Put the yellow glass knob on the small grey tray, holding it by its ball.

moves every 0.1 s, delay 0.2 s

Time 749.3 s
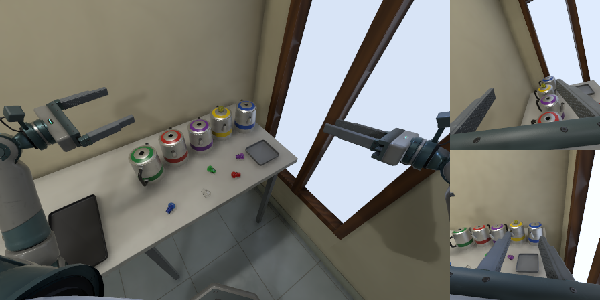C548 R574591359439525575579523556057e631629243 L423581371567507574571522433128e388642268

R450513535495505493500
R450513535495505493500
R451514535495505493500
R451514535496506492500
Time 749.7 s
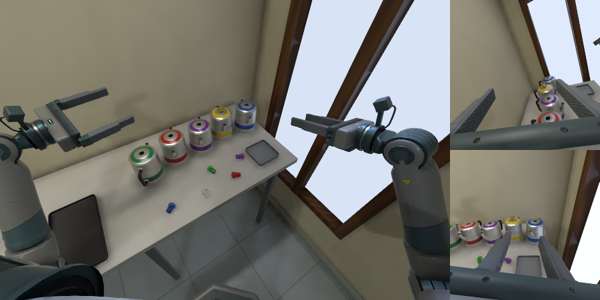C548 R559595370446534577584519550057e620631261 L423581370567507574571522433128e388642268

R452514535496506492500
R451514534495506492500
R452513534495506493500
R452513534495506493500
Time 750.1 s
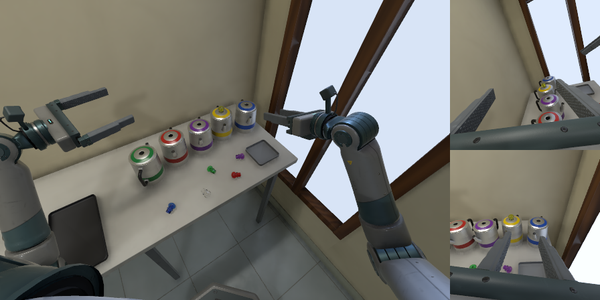C548 R541601383454542578589514544057e604631278 L423581370567507574571522433128e388642268

R452513535495505493500
R452513534495505492500
R453513534496505492500
R456512530496505493500e464475531
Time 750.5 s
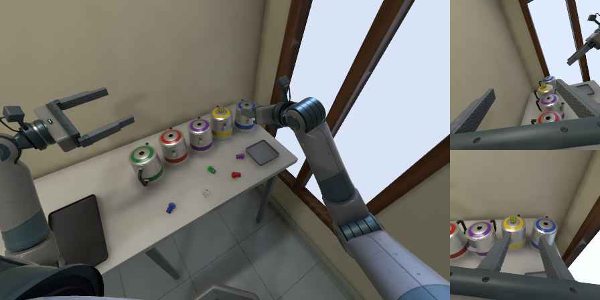C548 R524606396464551578592509537057e587628293 L423582370567507574571522433128e389642268

R462511526496505494500e480469531
R473507520497504496500e491469526
R483505513498503497500e496476519
R491502507e498485511
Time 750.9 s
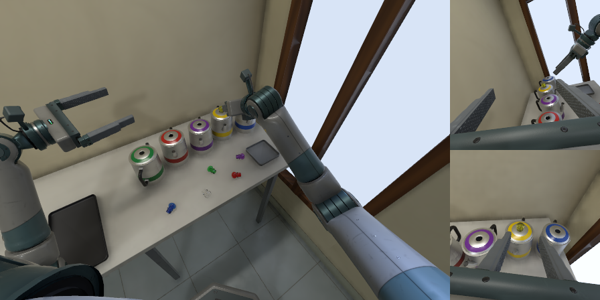C548 R506611408474559577595501531057e574619304 L424582370567507574571522433128e389642268

R496501502
hold
hold
hold
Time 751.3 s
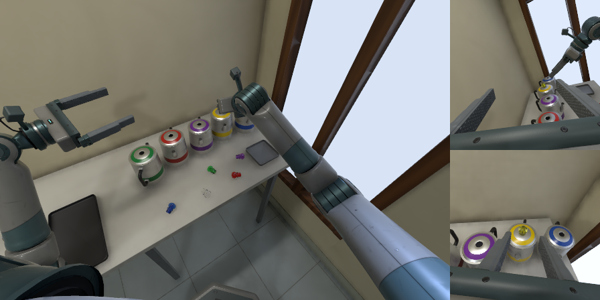C548 R503612411477560577596500529057e573612309 L424581370567507574571522433128e389642268

hold
hold
hold
R502498498
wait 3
R499501501e501497502
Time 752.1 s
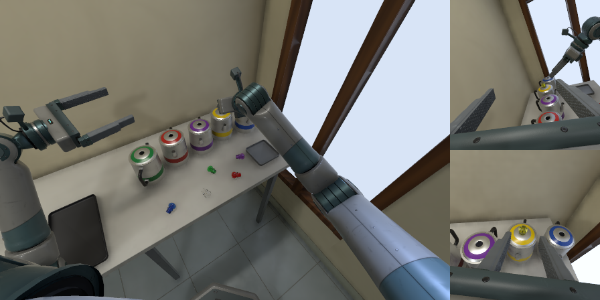C548 R503612411477560577596500529057e573612309 L424581370567507574571522433128e389642268

R498504505e502493504
R495510512e503489507
R493515518e503484510
R491520523e499483511
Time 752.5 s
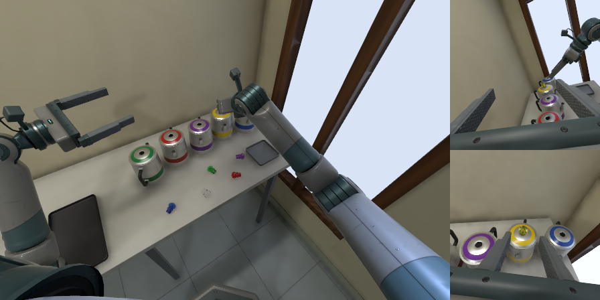C548 R502613412477560577596500529057e574612310 L424581370567507574571522433128e389642268

R491522526e492487509
R491519524
R493516520
R495512516
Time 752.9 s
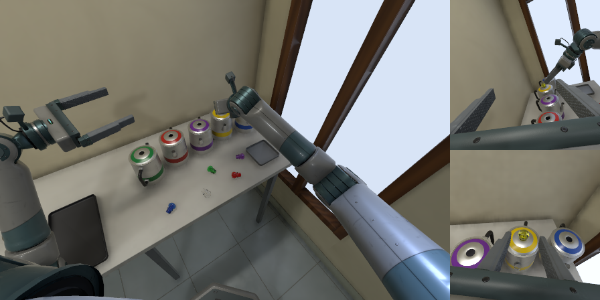C548 R499621421477560577596500529057e573606313 L424581370567507574571522433128e389642268

R496511513
R496509511
R497507508
R499503504
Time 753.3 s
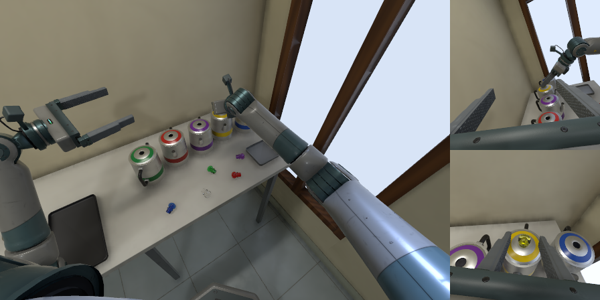C548 R497626428477560576596500529057e569605315 L424581370567507574571522433128e389642268

R500500501
hold
hold
hold
hold
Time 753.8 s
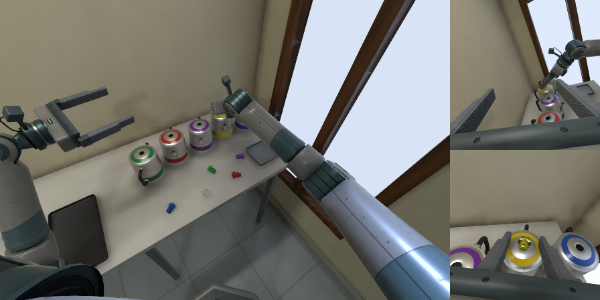C548 R496627430477560577596500529057e567604315 L424581370567507574571522433128e389642268

R500499499500500500463
hold
hold
hold
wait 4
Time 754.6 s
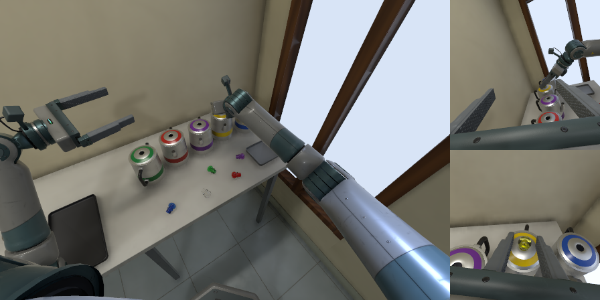C548 R496627430477560577596500529030e566604315 L424581370567507574571522433128e389642268

hold
R501498498500500500494
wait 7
R501493498
R501488498e504489505
R501480498e508482509
R503475497e510481509
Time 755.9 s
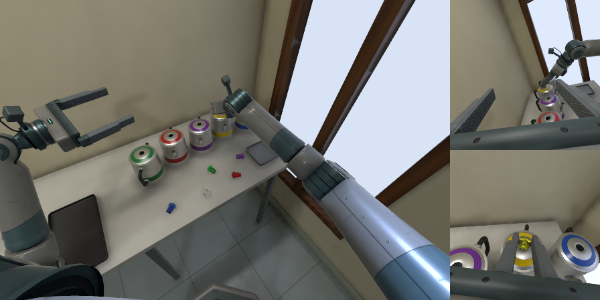C548 R496627430477560577596500529026e566604315 L424581370567507574571522433128e389642268

R514476489e519490503
R527480480
R540492470
R547503464
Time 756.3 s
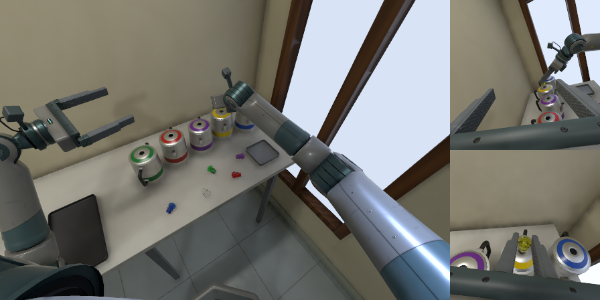C548 R496621429477560577596500529026e571599317 L424581370567507574571522433128e389642268

R551513462
R551518462500499500500
R549524463
R548529464
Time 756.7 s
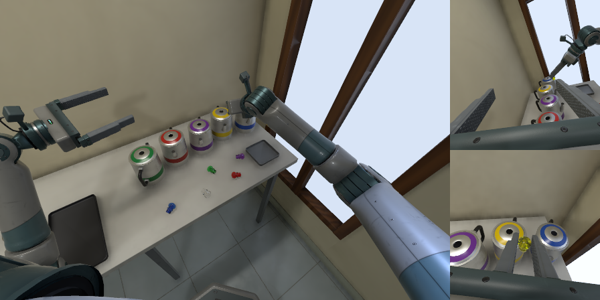C548 R512619417477560577596500529026e588605311 L424581370567507574571522433128e389642268

R545535466
R543538468
R538540472e533517462
R532540476e526517464
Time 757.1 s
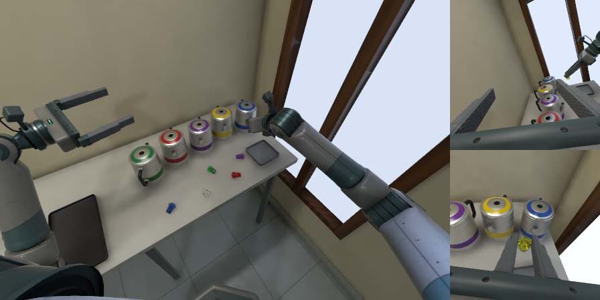C548 R529629405476560577596500530026e605613297 L423581370567507574571522433128e389642268

R522539483e512519470
R514536489
R507528494
R503520497
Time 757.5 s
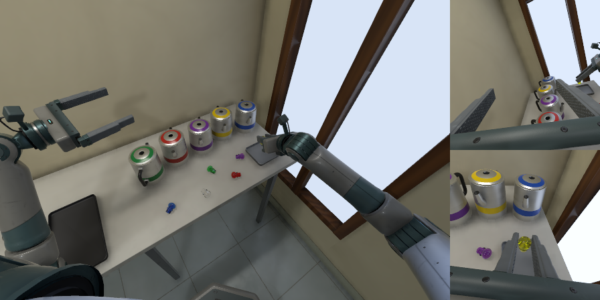C548 R541644396476560576595500530026e614620284 L423581370567507574571522433128e388642268

R501510498
R500504499
hold
hold
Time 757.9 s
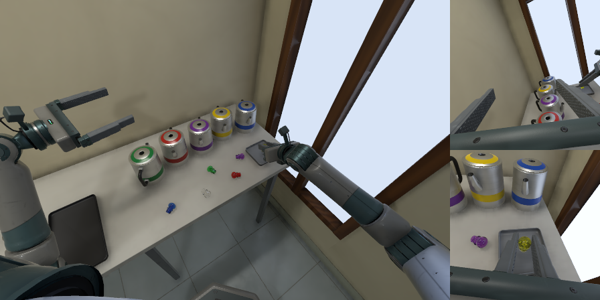C548 R542652395476560576596500530026e614624280 L423582370567507574571522433128e389642268

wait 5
R500500499
R500502499
R500505499
R501505499
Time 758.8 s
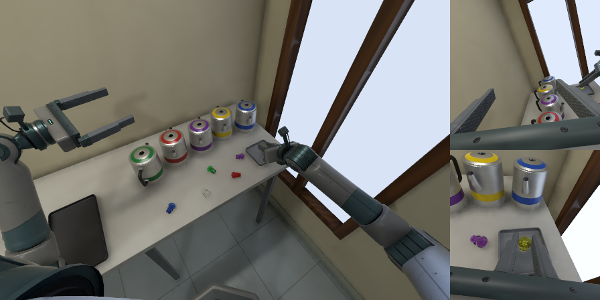C548 R542653395476560576596500530026e613624280 L423582370567507574571522433128e389642268

R501506499
R501505499
R500506499
R500506499
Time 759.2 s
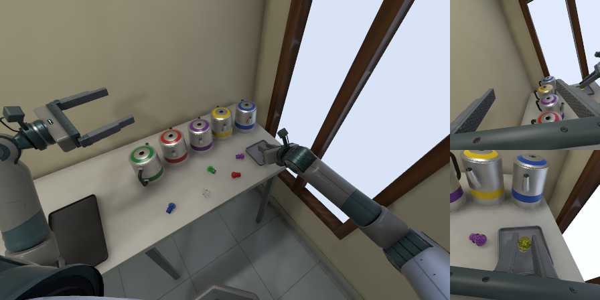C548 R542655395477560576596500530026e613625279 L423582370567507574571522433128e389642268

R500506499
R501506499
R501505499
R501505499
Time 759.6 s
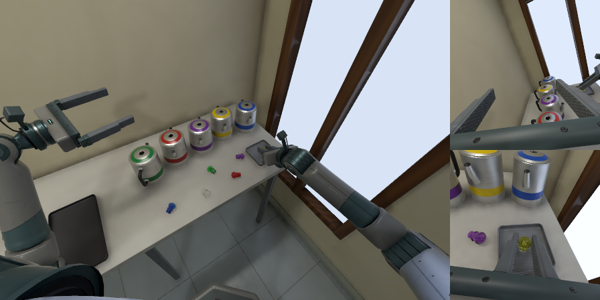C548 R542658395476560576596500530026e612626279 L423582370567507574571522433128e389642268

R501499499
hold
hold
hold
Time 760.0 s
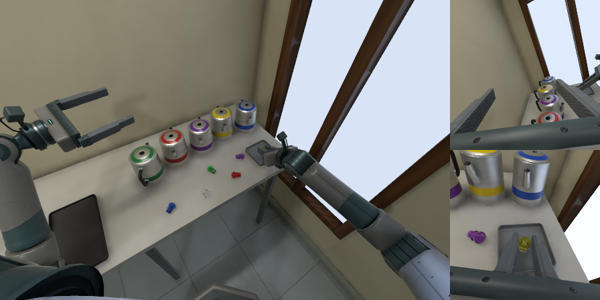C548 R542658396476559577596500530026e612626279 L423582370567507574571522433128e389642268

hold
hold
R501499498500500500532
hold
hold
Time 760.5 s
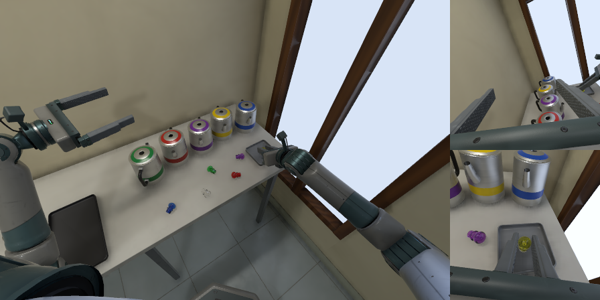C548 R542658395476560576596500530026e612626279 L423582370567507574571522433128e389642268

hold
R501497498
R501495496
R503490492
R505483485
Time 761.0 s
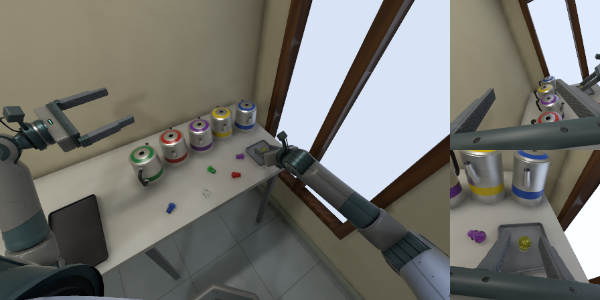C548 R542658395476560576596500530058e612626278 L423582370567507574571522433128e389642268

R507475478
R509467471
R510464469
R510467471
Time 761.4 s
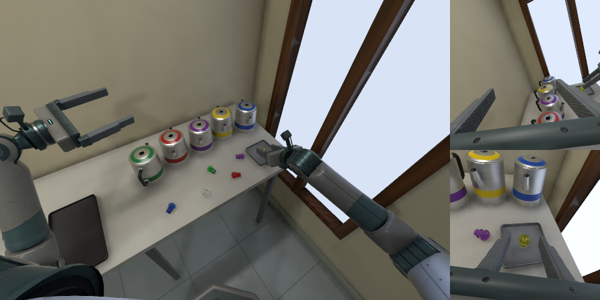C548 R544651389477560576596500529058e616625276 L423582370567507574571522433128e389642268

R508472476e518489494
R506480483
R503487489
R502494494
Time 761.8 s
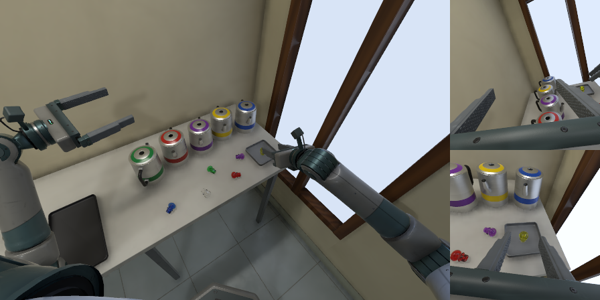C548 R547641381477560577596500529058e622622273 L423582370567507574571522433128e388642268

hold
hold
hold
hold
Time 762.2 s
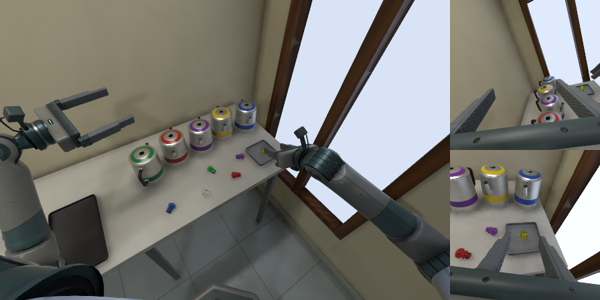C548 R548638378476560576596500530058e625621272 L423582370567507574571522433128e389642268

hold
hold
hold
hold
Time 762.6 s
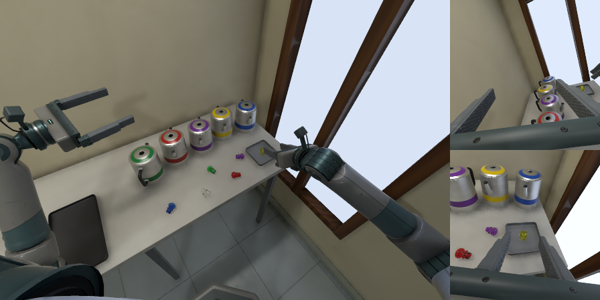C548 R548638378476560576596500530058e625621272 L423582370567507574571522433128e388642268

hold
hold
hold
hold
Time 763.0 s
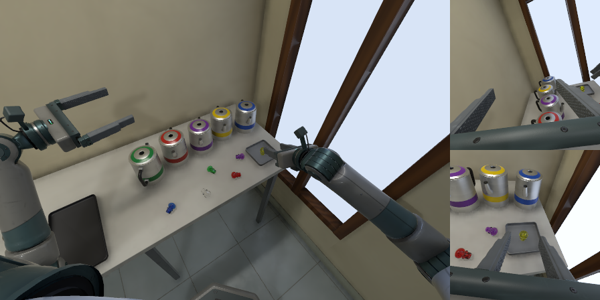C548 R548638378476560576596500530058e625621272 L423582370567507574571522433128e388642268

done
